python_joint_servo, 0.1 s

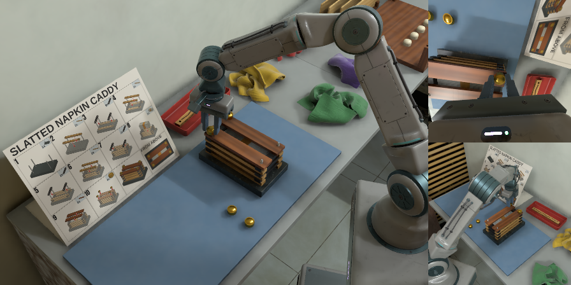R joints 45 40 42 91 -29 60 -73, 590 -153 142, 2 1 -100, 98 -20 1, 24. Torso joints 503. Base. Camera 350 760 1091, 17 -66 -73, -97 -24 0
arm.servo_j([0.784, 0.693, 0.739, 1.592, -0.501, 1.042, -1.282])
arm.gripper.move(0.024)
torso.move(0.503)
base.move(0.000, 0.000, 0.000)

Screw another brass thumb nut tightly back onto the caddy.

arm.servo_j([0.720, 0.663, 0.637, 1.589, -0.425, 1.024, -0.840])
arm.gripper.move(0.000)
torso.move(0.502)
